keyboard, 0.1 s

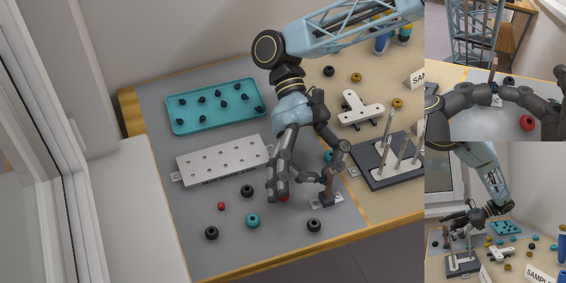R 144 872 586, 25 40 -88, -93 -15 -33, 7, tips 0 -17 158, 30 95 176, 0 14 161, -30 95 176. Base. Camera 1715, -6 78 62, 100 8 0

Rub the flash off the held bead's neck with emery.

> a1 f4 w1 x7
